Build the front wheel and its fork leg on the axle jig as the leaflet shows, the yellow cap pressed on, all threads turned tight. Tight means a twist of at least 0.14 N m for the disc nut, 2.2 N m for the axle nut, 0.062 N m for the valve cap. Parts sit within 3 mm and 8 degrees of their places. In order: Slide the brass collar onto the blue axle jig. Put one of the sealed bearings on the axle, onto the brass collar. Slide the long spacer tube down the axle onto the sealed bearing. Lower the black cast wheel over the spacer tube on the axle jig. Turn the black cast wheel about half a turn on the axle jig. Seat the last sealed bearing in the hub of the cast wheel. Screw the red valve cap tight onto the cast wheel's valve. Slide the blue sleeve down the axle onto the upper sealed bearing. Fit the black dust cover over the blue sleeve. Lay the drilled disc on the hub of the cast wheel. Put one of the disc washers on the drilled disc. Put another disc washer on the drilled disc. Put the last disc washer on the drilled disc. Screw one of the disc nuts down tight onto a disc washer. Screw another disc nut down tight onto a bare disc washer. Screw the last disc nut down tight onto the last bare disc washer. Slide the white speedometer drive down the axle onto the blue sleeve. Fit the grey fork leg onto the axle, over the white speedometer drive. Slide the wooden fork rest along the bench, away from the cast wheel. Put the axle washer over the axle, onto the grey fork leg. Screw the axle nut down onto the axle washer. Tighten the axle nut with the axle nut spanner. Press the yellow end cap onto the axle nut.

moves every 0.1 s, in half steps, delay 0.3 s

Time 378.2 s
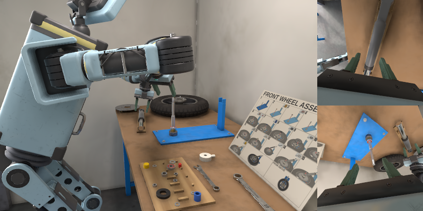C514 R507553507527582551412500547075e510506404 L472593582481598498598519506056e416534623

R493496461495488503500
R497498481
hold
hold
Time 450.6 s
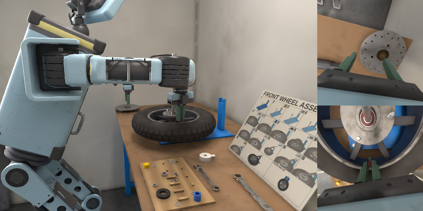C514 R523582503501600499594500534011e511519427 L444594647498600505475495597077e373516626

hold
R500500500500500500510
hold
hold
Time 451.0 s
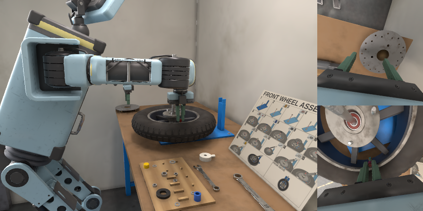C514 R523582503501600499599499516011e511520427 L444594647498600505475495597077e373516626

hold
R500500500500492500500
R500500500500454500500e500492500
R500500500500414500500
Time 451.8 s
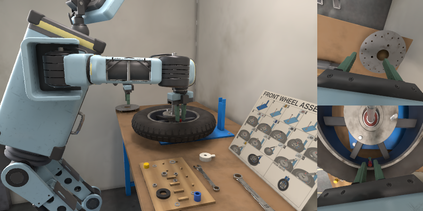C514 R523582503501600499583500556021e511519427 L444594647498600505475495597077e373515626

R500500500500392500500e501498497
R501500502500392500500
R500500500500392500500
R500500500500392500500e500496500
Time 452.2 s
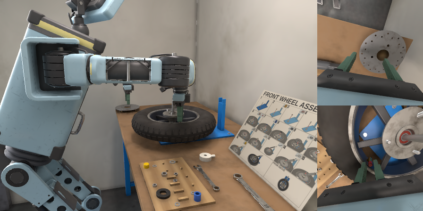C514 R523582503501600500514500599021e511519427 L444594647498600505475495597077e373515626

R500500500500392500500
R500500500500392500500
R500502500499392498500e500498500
R500500500499392498500
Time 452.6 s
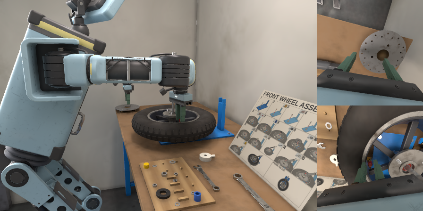C514 R523582503501600500437500578021e511518427 L444594647498600505475494597077e373516626

R498498501500392500500
R500500500500392500500e500498504
R500500500499394498500
R500500500499394498500
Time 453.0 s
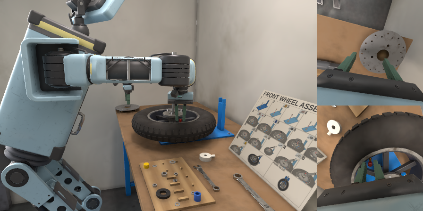C514 R523582504500600500400500507021e511518427 L444594647498600505475495597077e373516626

R499502498500392500500e501498502
R500500500500392500500
R500498500499392498500
R500500500499392498500e499498503
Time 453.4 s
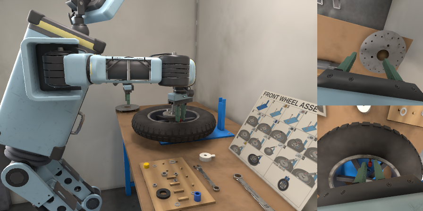C514 R523582503500600500427500432021e511518427 L444594647498600505475495597077e373515626

R500500500500392500500
R500500500500392500500
R500502500500392500500e500498500
R500500500500392500500
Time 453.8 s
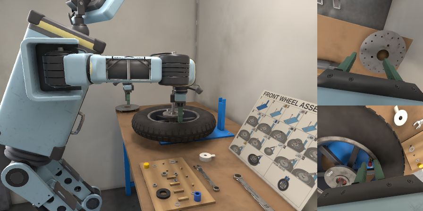C514 R523582503500600499501499400021e511518428 L444594647498600505475495597077e373516626

R500498500500392500500
R500500500500400500500e500496500
R500500500500438500500
R500500500
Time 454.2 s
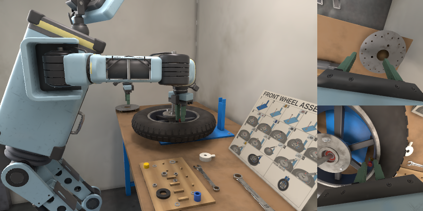C514 R523582503500600499574499433021e511518428 L444594647498600505475495597077e373515626

hold
R502500499500500500479
hold
R500500500
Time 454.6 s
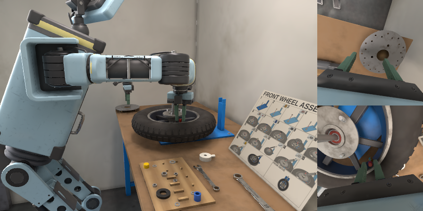C514 R523582503500600499594499465021e511517428 L444594647498600505475495597077e373515626

hold
R500500500500508500500
R500500500500546500500
R500500500500586500500
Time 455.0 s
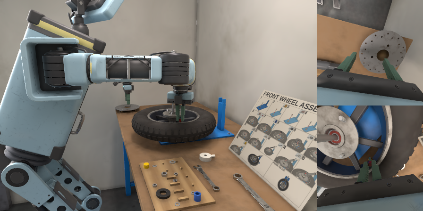C514 R523582503500600499594499465011e511517428 L444594647498600505475495597077e373515626

R500500500500604500500e500498496
R500500500500608500500
R500500500500608500500
R500500500500608500500e500500500
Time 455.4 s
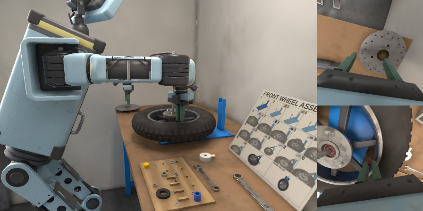C514 R523582503500600499569499428011e511518428 L444594647498600505475495597077e373515626

R500500500500608500500
R500500500500608500500e500498496
R500500500500608500500
R500500500500608500500
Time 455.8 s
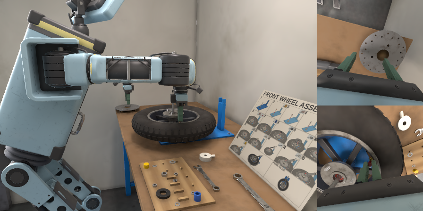C514 R522582504500600499494499400011e511518428 L444594647498600505475495597077e373515626

R500500500500608500500e500498500
R500500500501606502500
R500500500501606502500
R500500500500608500500e500498500
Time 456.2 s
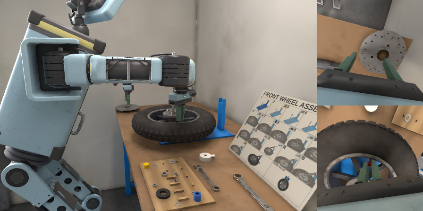C514 R523582504500600500423500437011e511518428 L444594647498600505475495597077e373516626

R500500500500608500500
R500500500501608502500
R500500500501608502500e500500496
R500500500500608500500
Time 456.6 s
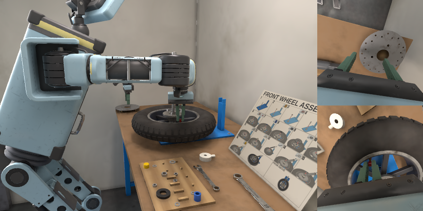C514 R523582504500600500401500513011e511518427 L444594647498600505475495597077e373515626

R500500500500608500500
R500500500501608502500e500498500
R500500500501608502500
R500500500500608500500
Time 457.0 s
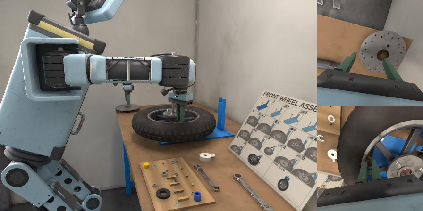C514 R523582504501600500442501582011e511518427 L444594647498600505475495597077e373516626

R500500500500608500500e500500500
R500500500500608500500
R500500500500608500500
R500500500501608502500e500500500
